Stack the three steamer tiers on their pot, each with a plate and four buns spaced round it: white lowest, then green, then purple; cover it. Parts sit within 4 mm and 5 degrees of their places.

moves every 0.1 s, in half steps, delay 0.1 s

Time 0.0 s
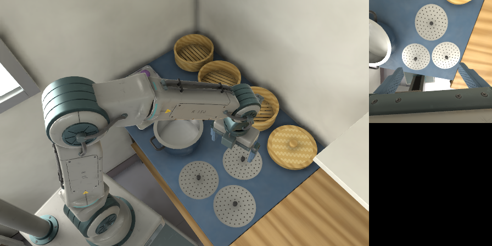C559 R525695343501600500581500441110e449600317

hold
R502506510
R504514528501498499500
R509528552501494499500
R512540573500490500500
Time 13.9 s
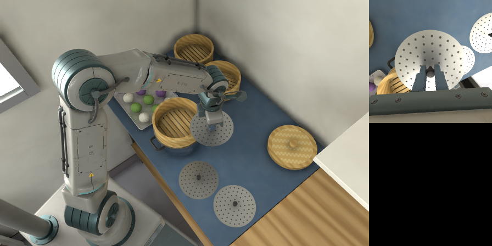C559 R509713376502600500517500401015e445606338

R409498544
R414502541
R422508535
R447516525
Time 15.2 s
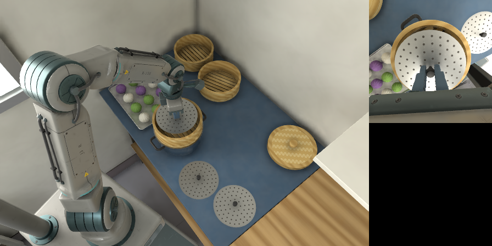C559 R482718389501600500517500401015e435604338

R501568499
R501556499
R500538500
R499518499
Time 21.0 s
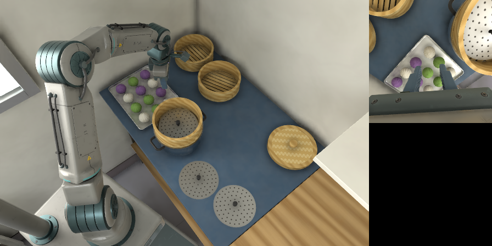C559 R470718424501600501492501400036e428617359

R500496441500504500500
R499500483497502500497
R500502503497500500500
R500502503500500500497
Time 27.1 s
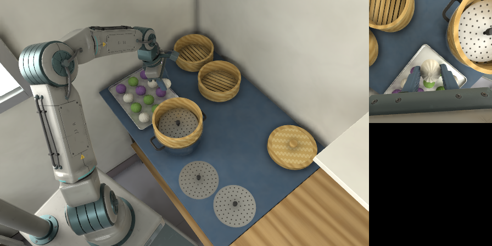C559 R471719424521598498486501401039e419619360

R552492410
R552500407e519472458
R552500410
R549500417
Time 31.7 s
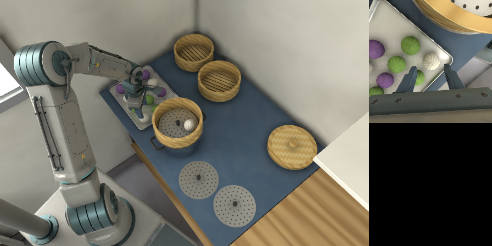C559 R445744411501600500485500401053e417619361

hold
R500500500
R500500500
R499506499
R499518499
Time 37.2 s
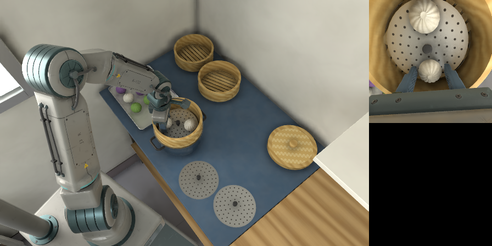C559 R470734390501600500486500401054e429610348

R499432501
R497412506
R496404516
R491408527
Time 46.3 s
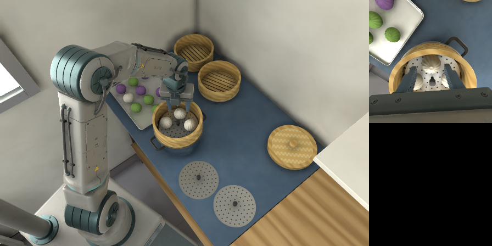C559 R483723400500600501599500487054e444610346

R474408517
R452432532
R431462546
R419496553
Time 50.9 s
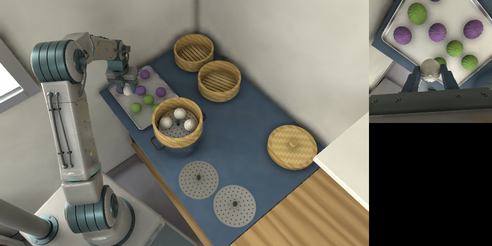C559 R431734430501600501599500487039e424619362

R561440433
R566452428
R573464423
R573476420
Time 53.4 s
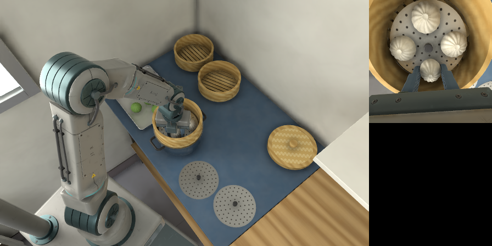C559 R480733377501600500599499487039e444605336

R501502501
hold
hold
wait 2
R500478500
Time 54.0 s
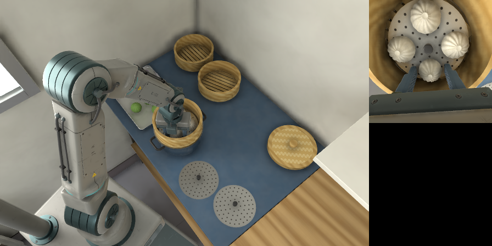C559 R480734377501600500599499487054e445606337

R501454501
R500424506
R502404513
R508396527
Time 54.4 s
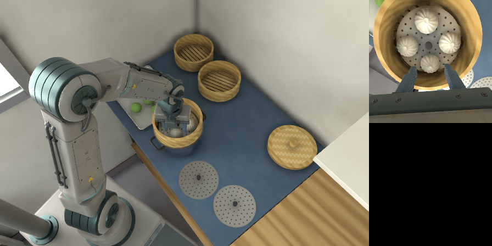C559 R480722378501600501599499487054e441603330

R512400541
R518418563
R524442584500500500479e505514545
R529474599e512526576
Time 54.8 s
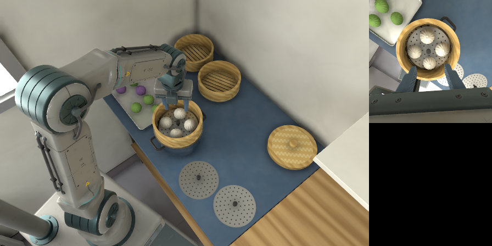C559 R484702388501600501599499487054e439600324

R530500606
R532522605
R532536602
R530548598
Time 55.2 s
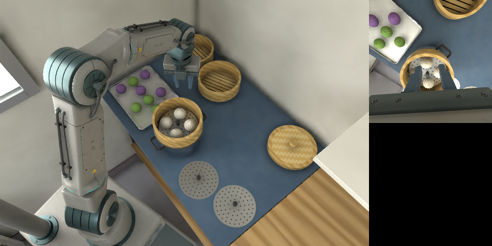C559 R490702411501600500599499487033e442608342

R528556594
R527564589
R527570587
R525574582
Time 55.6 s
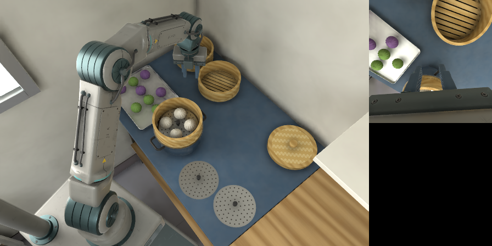C559 R496714431501600500599499487033e449621361

R525576580
R525574574
R522570568
R517554553
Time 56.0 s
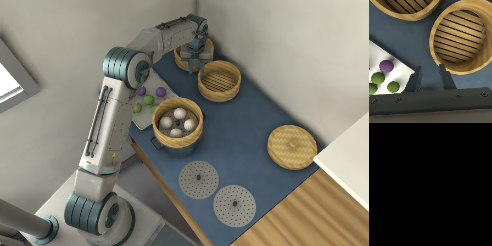C559 R501730447501600500599499487033e456640375

R510536534
R505516515
hold
R501500501
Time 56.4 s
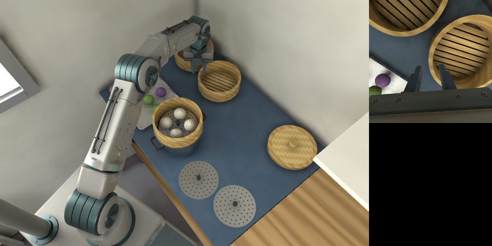C559 R503737454501600500599499487033e460652381

hold
hold
R500516500
R500536500
R501560499
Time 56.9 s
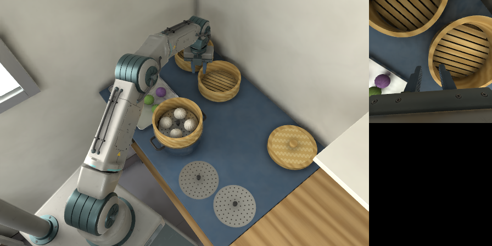C559 R503738454501600501599499487033e460653381

R501568499
R500558500
R500540500
R500520500
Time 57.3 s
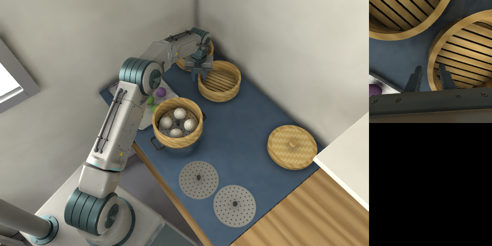C559 R503751454501600501599499487033e461659384

hold
R500498500
R500498500500500500466
hold
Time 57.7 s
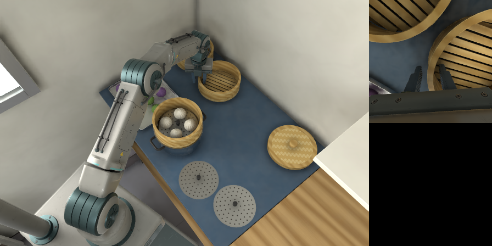C559 R503753454501600501599499487033e462660384

hold
hold
hold
hold
R500484497
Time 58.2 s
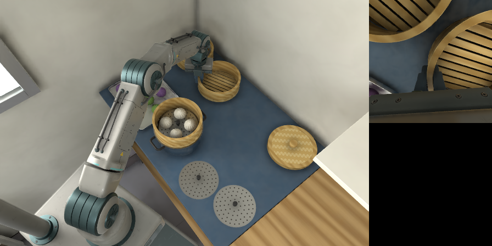C559 R503753454501600501599500487009e462660384

R500466494e490478496
R495438487e484456488
R489420479e481438480
R487406469e477422468
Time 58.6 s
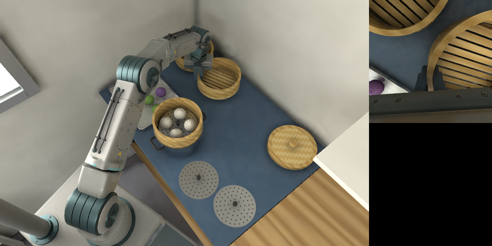C559 R502744452500600501599500486009e460655383

R483406460e474418463
R478410453
R475416445500502500500
R471426433500508500500
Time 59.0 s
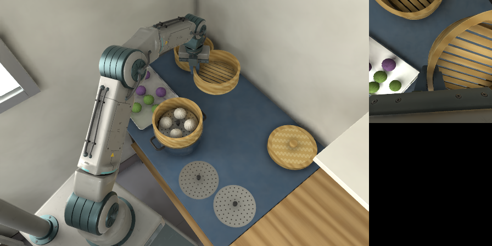C559 R498725443500600501599500486009e455638374

R467440421499514499500
R462456414499518499500
R460468410497522500500
R457478407497522500500
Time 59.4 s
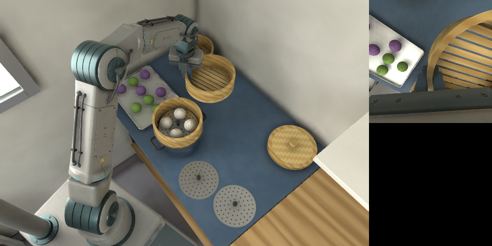C559 R491713426501600501597500475009e447620361

R459486406499522499500
R457492404500522500500
R459496406500522500500
R460498410499520499500
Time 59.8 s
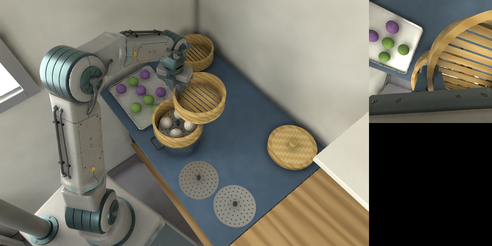C559 R482711406500600501591500459009e440608345

R462498420499518499500
R473498440497514500500
R484500461
R492500482
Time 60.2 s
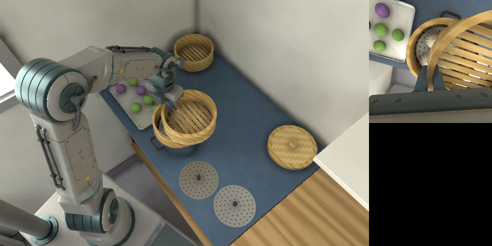C559 R475711390500600501586500449009e436602330

hold
hold
hold
R489504512
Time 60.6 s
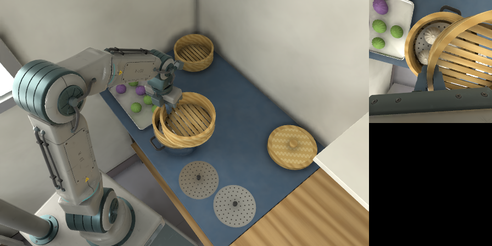C559 R474711389500600500586500449009e435601329

R476506524
R462510536
R457512542500498497500
R465510536
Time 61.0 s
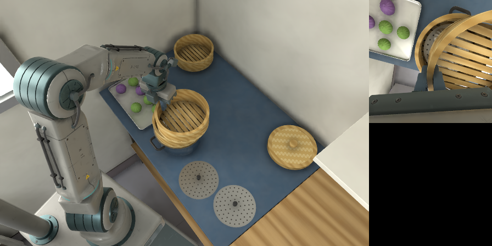C559 R468713395500600500586500449009e434602331

R476508524500498500500
R488508510
R497512503e492504512
R501512499
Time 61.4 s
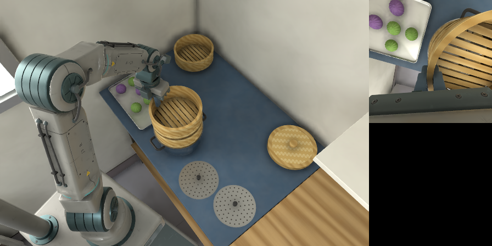C559 R463715399500600501587500450009e433604335

R501512499
R503510500
R500510500500500500518
R500506500
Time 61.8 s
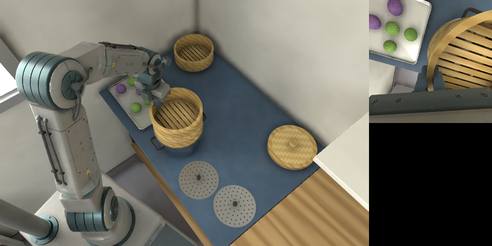C559 R464718399500600501587500450009e432604338

hold
hold
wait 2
R500478497
R501452496
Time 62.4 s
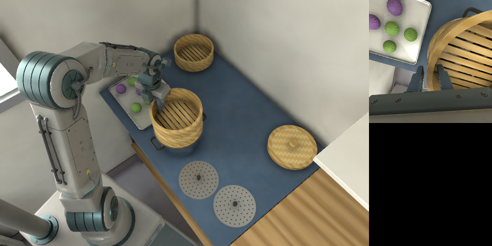C559 R464718399500600501587500450027e433605338

R504422493
R509404487
R517398472
R526404456497498500500
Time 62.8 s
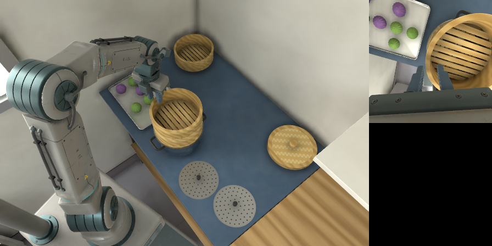C559 R464703398500600501587500450027e432601328

R540422436496498502500
R550446421494498503500
R557474411493498505500
R559496408493498505511
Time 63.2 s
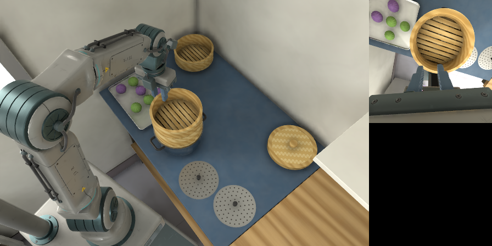C559 R473686384499600499587500451027e433598313

R559514408493498502500
R557530408493498502500
R553550415493498502500
R549566426494498503500
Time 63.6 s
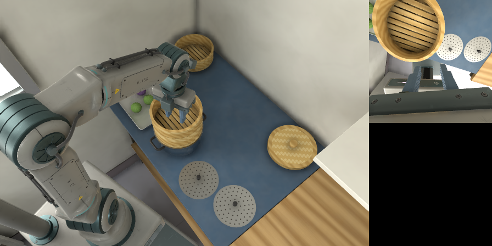C559 R485688364497600494588500452038e434597306

R540582439494498503500
R533592449493498502500
R528600458493498502500
R523604466493498502500e535524589
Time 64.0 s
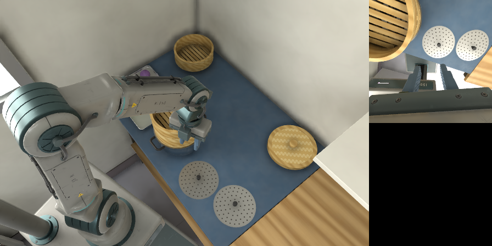C559 R494706350495599489589500454038e438598314

R517606472493498502500
R512606478494498503500
R509604484494498503500
R507596490496498502500
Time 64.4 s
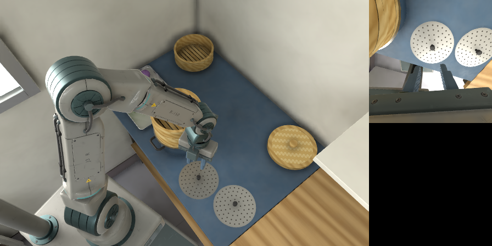C559 R498729344492598484589500455038e448605334

R501574496497498500500
R500548497
R500522500
R500506500
